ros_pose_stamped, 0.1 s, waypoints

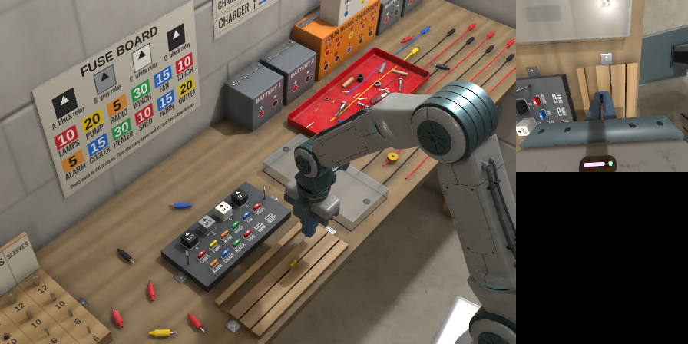R 498 -101 56, 0 0 -100, -99 14 0, 4. Base. Camera 124 705 1150, 37 -59 -72, -84 -54 1
pose: {position: {x: 0.4981, y: -0.1008, z: 0.0559}, orientation: {x: -0.654, y: 0.756, z: 0.001, w: 0.002}}
gripper: {position: 0.0039}
base: {forward: 0.0000, left: 0.0000, turn_left: 0.000}

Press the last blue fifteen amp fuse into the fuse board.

pose: {position: {x: 0.5749, y: -0.0780, z: 0.0552}, orientation: {x: -0.655, y: 0.756, z: -0.002, w: 0.005}}
gripper: {position: 0.0000}
base: {forward: 0.0006, left: 0.0000, turn_left: 0.000}
